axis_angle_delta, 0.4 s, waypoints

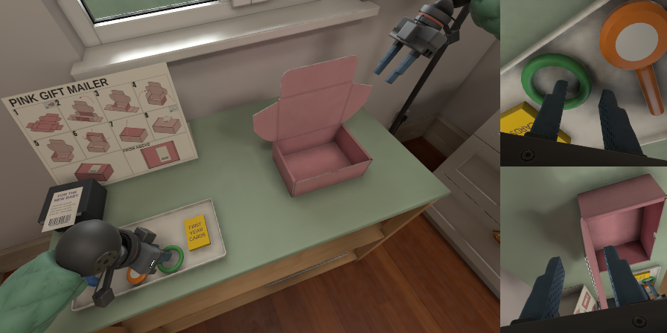R 943 -302 226, -6 50 -87, -100 -5 4, 40. L 694 374 24, 19 -17 -97, 66 75 0, 32. Base. Camera 482 161 579, 59 -9 -80, -23 -97 -6

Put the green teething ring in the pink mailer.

right position: 0.0 0.0 0.0
left position: 0.0 -0.1 -0.1; rotation: 0.03 -0.97 0.23 0.1; gripper: 0.0
base: 0.0 0.0 0.0
